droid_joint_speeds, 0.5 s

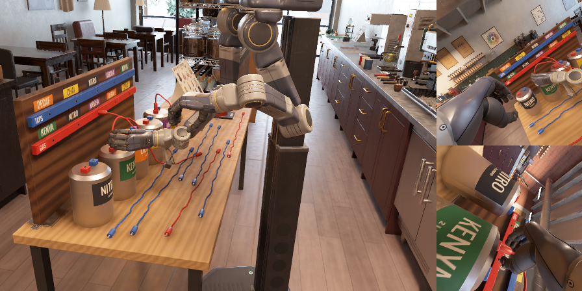R joints -19 4 -29 63 -113 -46 41, 519 -18 229, 86 -51 -7, 52 85 11, 27, tips 16 26 124, 21 68 125, 4 68 125, -12 68 121, -28 70 109. L joints -4 -27 65 129 90 -91 -58, 285 269 395, 37 -30 -88, -78 41 -47, 26, tips 15 -26 125, 21 -67 125, 4 -68 125, -12 -68 121, -28 -70 109. Torso joints 826. Base. Camera 327 1263 734, -13 -92 -37, -99 12 4

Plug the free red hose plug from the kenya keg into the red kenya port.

[-0.21, -0.17, -0.13, 0.82, 0.99, -0.24, -0.87, 0.72, -0.002, 0.000, 0.000, 0.000, 0.000, 0.000, 0.000, 0.000, 0.000, 0.000, 0.000, 0.000, 0.000, 0.000, 0.000, 0.00, 0.00, 0.00, 0.00, 0.00, 0.00, 0.00, 0.72, 0.000, 0.000, 0.000, 0.000, 0.000, 0.000, 0.000, 0.000, 0.000, 0.000, 0.000, 0.000, 0.000, 0.000, 0.000, 0.000, 0.000, 0.000, 0.000]
